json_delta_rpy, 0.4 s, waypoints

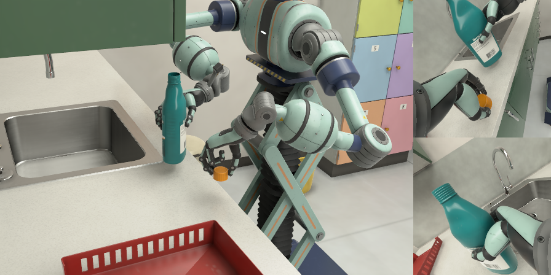R 513 219 149, 49 76 -43, 84 -54 0, 55, tips 15 12 125, 20 81 125, 4 82 125, -13 81 121. L 446 387 70, 0 0 -100, -77 64 0, 30, tips 15 -23 124, 24 -66 125, 6 -70 125, -10 -42 56. Camera 1009 1513 748, -38 -82 -42, -91 41 3

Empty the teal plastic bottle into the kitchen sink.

{"right": {"position": {"x": 29.6, "y": -68.3, "z": 1.9}, "rotation": {"roll": -3.4, "pitch": 0.3, "yaw": -3.1}, "grip": 0.41, "thumb": {"thumb_x": 2.2, "thumb_y": 34.5, "thumb_z": -8.1}, "index": {"index_x": -0.2, "index_y": -19.9, "index_z": -3.0}, "middle": {"middle_x": 0.1, "middle_y": -11.8, "middle_z": -2.0}, "ring": {"ring_x": 0.5, "ring_y": -5.0, "ring_z": -0.6}}, "left": {"position": {"x": -2.0, "y": -31.5, "z": 60.8}, "rotation": {"roll": 0.1, "pitch": 0.0, "yaw": 1.7}, "grip": 0.16, "thumb": {"thumb_x": 1.8, "thumb_y": -22.0, "thumb_z": -5.6}, "index": {"index_x": -1.6, "index_y": 10.6, "index_z": -3.0}, "middle": {"middle_x": -0.2, "middle_y": 11.8, "middle_z": -3.9}, "ring": {"ring_x": 0.0, "ring_y": 0.4, "ring_z": 0.7}}}
